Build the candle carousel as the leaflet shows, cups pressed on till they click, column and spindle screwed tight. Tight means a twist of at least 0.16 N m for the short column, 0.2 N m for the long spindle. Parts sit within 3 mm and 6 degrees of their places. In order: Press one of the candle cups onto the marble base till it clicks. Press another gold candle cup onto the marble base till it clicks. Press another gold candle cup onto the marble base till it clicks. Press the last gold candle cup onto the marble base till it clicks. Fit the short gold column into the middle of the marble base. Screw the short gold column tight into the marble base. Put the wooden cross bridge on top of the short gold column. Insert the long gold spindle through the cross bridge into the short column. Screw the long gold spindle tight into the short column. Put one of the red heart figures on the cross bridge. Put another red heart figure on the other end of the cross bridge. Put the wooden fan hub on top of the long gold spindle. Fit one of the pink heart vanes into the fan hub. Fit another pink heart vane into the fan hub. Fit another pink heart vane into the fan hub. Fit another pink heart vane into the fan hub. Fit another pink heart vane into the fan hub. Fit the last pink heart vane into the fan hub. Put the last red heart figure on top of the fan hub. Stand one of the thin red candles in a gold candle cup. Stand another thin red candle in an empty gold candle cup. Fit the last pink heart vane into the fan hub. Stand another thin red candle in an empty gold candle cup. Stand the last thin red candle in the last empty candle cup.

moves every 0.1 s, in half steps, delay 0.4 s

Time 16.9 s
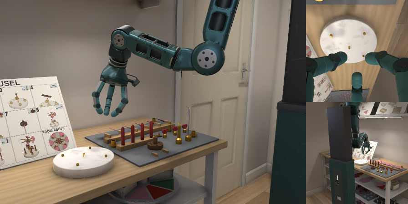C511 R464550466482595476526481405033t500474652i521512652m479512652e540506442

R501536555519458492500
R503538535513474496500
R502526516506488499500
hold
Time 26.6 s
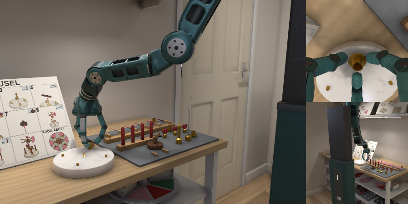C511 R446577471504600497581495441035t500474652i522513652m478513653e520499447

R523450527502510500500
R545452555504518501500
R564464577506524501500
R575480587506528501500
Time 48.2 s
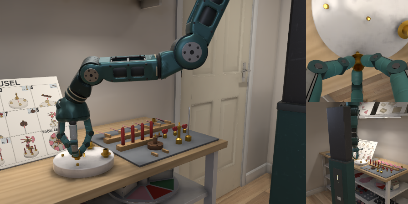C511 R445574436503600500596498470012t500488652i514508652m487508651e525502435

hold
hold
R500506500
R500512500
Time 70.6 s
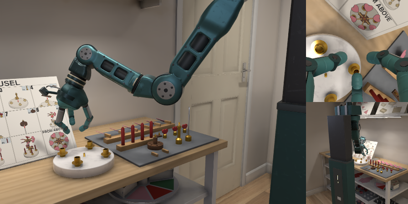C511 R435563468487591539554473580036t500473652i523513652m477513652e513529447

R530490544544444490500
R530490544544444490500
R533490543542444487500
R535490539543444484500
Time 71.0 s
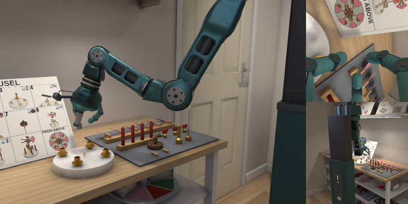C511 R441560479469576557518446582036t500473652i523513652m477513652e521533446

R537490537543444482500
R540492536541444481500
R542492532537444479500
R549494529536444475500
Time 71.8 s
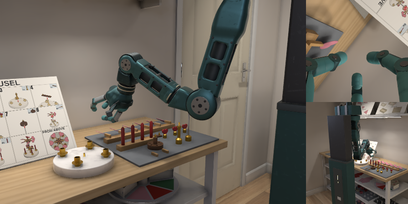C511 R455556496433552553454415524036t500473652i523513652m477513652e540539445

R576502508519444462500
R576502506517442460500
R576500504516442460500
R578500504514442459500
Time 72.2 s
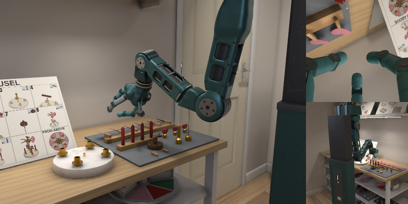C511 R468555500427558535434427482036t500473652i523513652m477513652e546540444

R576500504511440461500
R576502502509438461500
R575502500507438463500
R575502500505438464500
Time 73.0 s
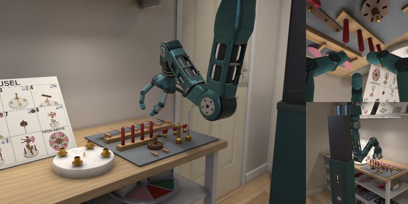C511 R501556501456590496453472416036t500473652i523513652m477513652e549541447

R555522499495448475500
R542528500496460481500
R526524500498474488500
R512512500499488494500
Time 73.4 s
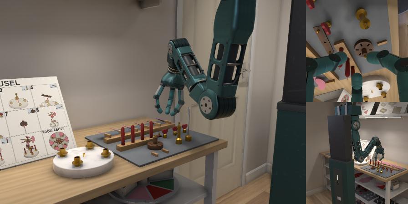C511 R517558501483597483490481402036t500473652i523513652m477513652e550540449

hold
R500500500
hold
R500508498
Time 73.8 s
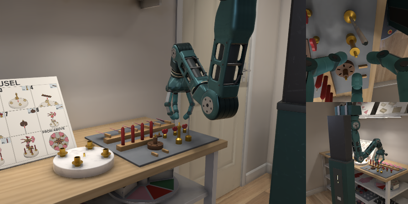C511 R527563501503597478516478404036t500473652i523513652m477513652e551541448

R498524498
R498540498
R498550500
R500548500
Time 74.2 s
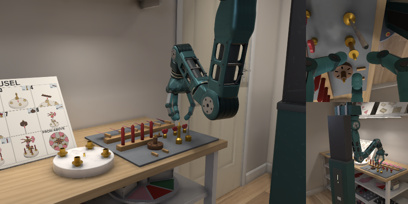C511 R527563501504597478517477404036t500473652i523513652m477513652e552541448

R500540500
R500526500
hold
R500502500
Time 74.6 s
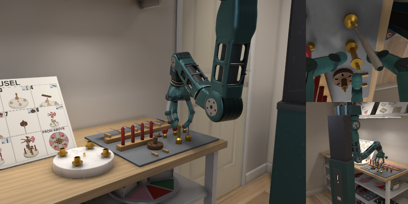C511 R527572500505597477517477404036t500473652i523513652m477513652e553541444

hold
hold
Rt500505500i496498500m504498500
hold
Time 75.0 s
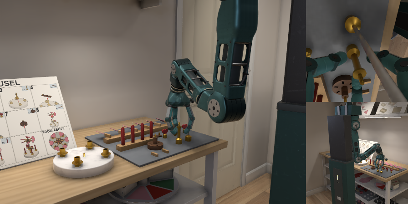C511 R527576500504597478517477404036t500473652i523513652m477513652e555541442

Rt500505500i496498500m504498500
Rt500505500i496498500m504498500
Rt500505500i496498500m504498500
Rt500505500i496498500m504498500
Rt500505500i496497500m504498500
Rt500505500i496497500m504498500
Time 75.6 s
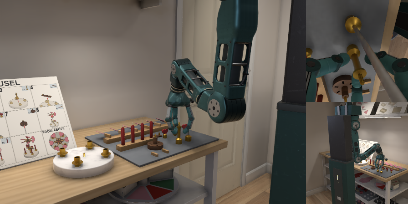C511 R527576501504597478517477404028t500478652i519511652m481511652e555541442

Rt500505500i495497500m504498500
Rt500503500i495497500m504497500
Rt500499500i495497500m504497500
Rt500502499i498499499m501499499
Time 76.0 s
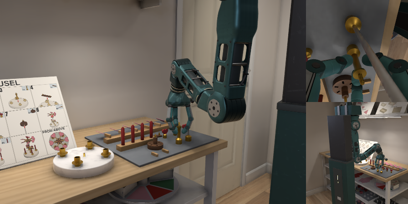C511 R527576501504597478517477404017t500484653i515509653m485509652e555541442

Rt500507497i494496496m506497496
Rt500511495i489493493m510494494
Rt500512494i486491491m514492492
Rm513492492
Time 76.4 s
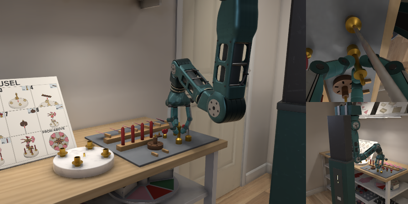C511 R527576501504597478517477404010t500487653i512507653m488507653e555541442

R500492500t500509496i488493493m511494494
R500480500t500508496i490494494m508495495
R500470500
R500466498
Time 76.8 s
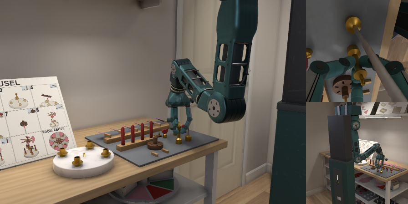C511 R527577501504597478517477404007t500489652i511506653m489506652e555541442

R500470500i490493494m509494495
R500484500t500509495i488493493m511493494
Rt500510495i487492492m512493493
Rt500511495i486491492m513492493
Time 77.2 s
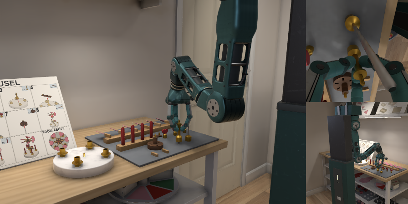C511 R527574501504597478517478404007t500489652i511506653m489506652e554541443

Rm512492493
R500496500
R500486500i486491491e500486500
R500470500e500470498
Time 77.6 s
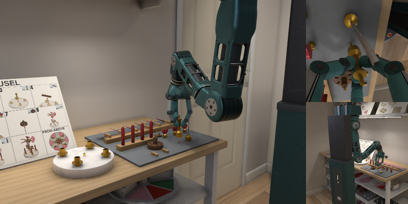C511 R527569501504597478517478404007t500489652i511506653m489506652e553541445

R500456500e500458500
R500448500e497456504
R500448500e497456504
R500452500e500458502
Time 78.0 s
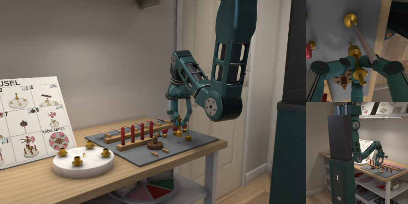C511 R527568500504597478517477404007t500489652i511506653m489506652e553540445

R500456500e500458500
R500458500e500458500
R500458500e500458500
R500456500e500458500
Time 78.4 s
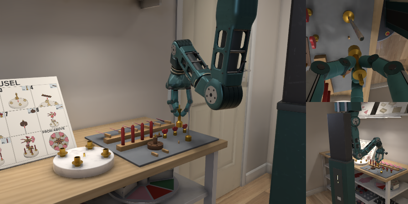C511 R527558500504597478517477404007t500489652i510506653m489506652e553531445

R500456500e500456500
R500458500e500456498
R500466500e503456494
R500478500e503466494
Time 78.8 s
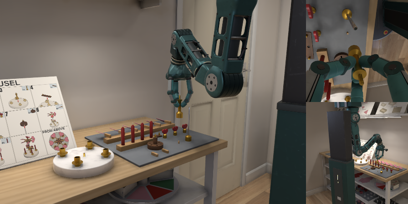C511 R527549500504597478517477404007t500489652i510506653m489506652e553522445

hold
hold
hold
hold
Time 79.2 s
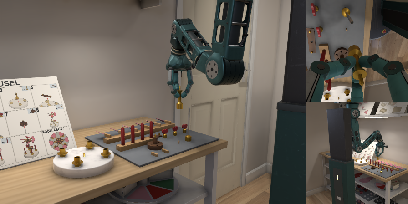C511 R527540501504597478517477404007t500489652i510506653m489506652e553513445

hold
hold
hold
hold
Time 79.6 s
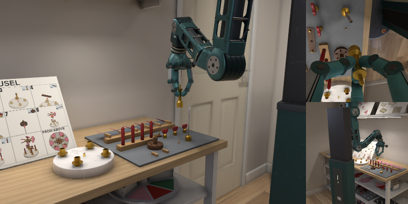C511 R527540500504597478517477404007t500489652i510506653m489506652e553511444

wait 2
R480502487500494500500
R455506474500486502500t500511494i487491491m512492493
R431510460500476502500i487491491m512492493
R414514452500472500500i487491491m512492493
R402516446500468500500i487491491
R397516444500466502500i487491492m512492493
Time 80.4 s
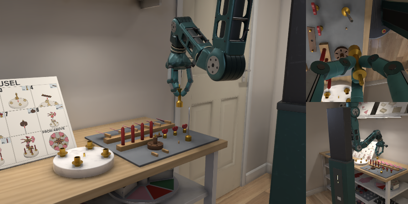C511 R525540500505597478519477404007t500489652i510506653m489506652e553511444

R395516441500466502500i487491492m512492493
R395518439500466502500i487491492m512492493
R395518441499466504500i487491492m512492493
R395518441499468504500i487491492m512492493
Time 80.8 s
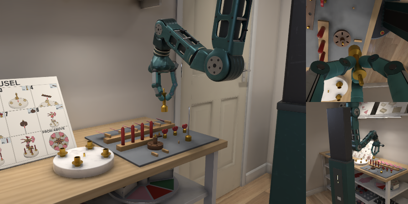C511 R509543490509597479537477410007t500489652i511506652m489506652e551511443

R395520441500468502500i487491492m512492493
R395522441502468502500i487491492m512492493
R395524441501468504500i487491492m512492493
R397526442501468504500i487491492m512492493
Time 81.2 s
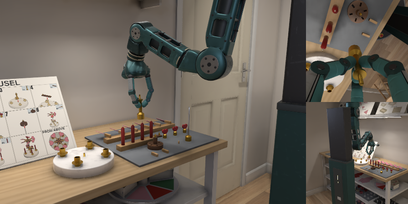C511 R487547478513598482558478422007t500489652i511506652m489506652e544510444

R404532447501470504500i487491492m512492493
R416538452501474504500i487491492m512492493
R438542465501482504500i487491492m512492493
R459538476499488504500i487491492m512492493
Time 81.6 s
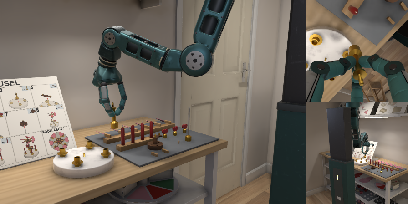C511 R468551467516598486573479435007t500489652i511506652m489506652e531507445

R481524489500494502500i487491492m512492493
R494506499i487491492m512492493
Ri487491492m512492493
Ri487490492m512492493
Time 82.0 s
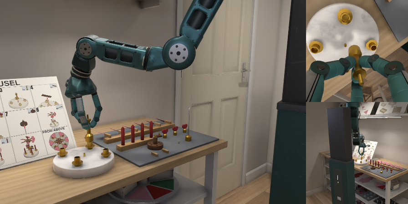C511 R448560455517598491586481453007t500489652i511506652m489506652e519502443

R500502500500500502500i487490492m512492493
R500512500499500504500i487490492m512492493
R500522500497500506500i487490491
R502524500i487490491
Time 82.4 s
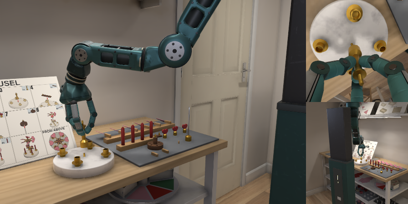C511 R446563454517598492587481455007t500489652i511506652m489506652e517501442

R502520500i487490491
R500514500i487490492m512492493
R500510500i487490492m512492493
R498506500i487490492m512492493
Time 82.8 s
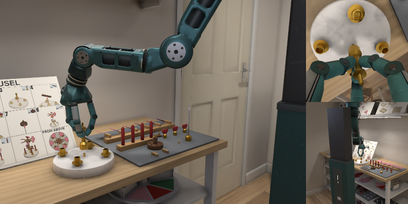C511 R445565453515598491588483455007t500489652i511506652m489506652e518502442

R500502500i487490491
Ri487490491
Ri487490492m512492493
Ri487490492
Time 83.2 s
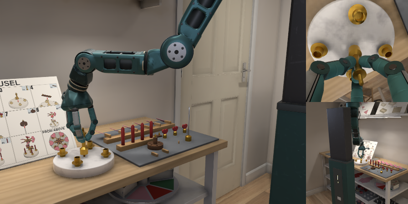C511 R446569453514599491588483455007t500489652i511506652m489506652e518502442

R500502500i487490492
R500506500i487490491
R500506500i487490491
Ri487490491m512492492
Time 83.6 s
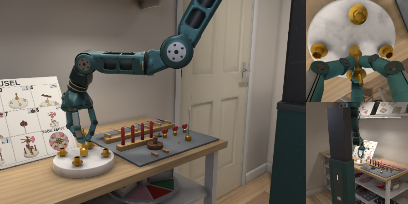C511 R446569453514599491588483455007t500489652i511506652m489506652e518502442

Ri487490492
Ri487490492
Rt500513493i483488489m516490490
Rt500523486i472482478m527484479
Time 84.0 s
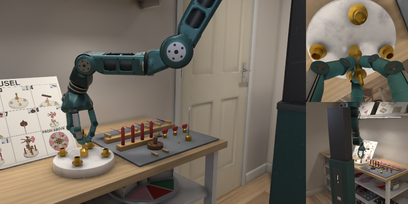C511 R446570453514599491588483455007t500489652i511506652m489506652e518502442

R500498502t500529479i465478467m535479469
R500498502500502500500t500529479i464478466m535479468
R500498502500506500500i465478466
R500498502500522500500i465478466
R502498502500546500500i465478466
R502498502500576500500
R504498503500600500500
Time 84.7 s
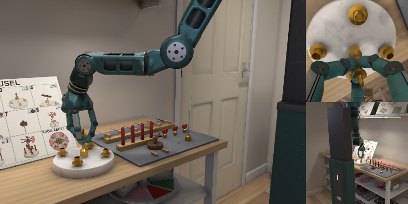C511 R446570453514599490588483455005t500491651i510506652m490506652e518502442

R504498501500610500500
R504498501500614500500
R504498501500614498500
R504498499500614498500
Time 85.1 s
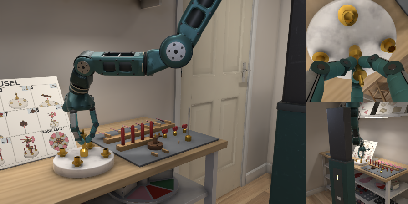C511 R446570454510599486569483429005t500491651i510506652m490506652e517501442

R502498498500612500500
R502498498498612500500
R503498496498614500500
R501498496498614500500
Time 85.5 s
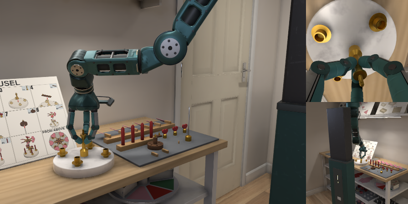C511 R446570454497599483496483402005t500491651i510506652m490506652e512499441

R499498496498614500500
R499498496498612500500
R499496496500612500500
R496498497500612500500
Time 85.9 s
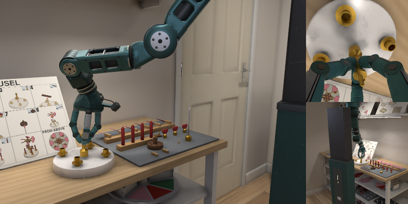C511 R447570453485598490425483436005t500491651i510506652m490506651e506494442

R496498497498612500500
R496496497498614502500
R494498499500614502500
R494498499500614502500
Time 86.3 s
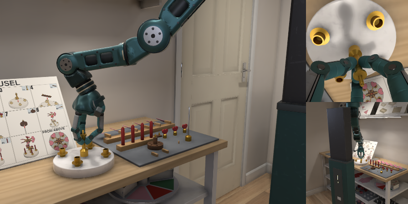C511 R447570453483598504402482512005t500491651i510506652m490506652e502491444

R494496501500614502500
R494498501500612502500
R494498503500612502500
R496496503500612502500
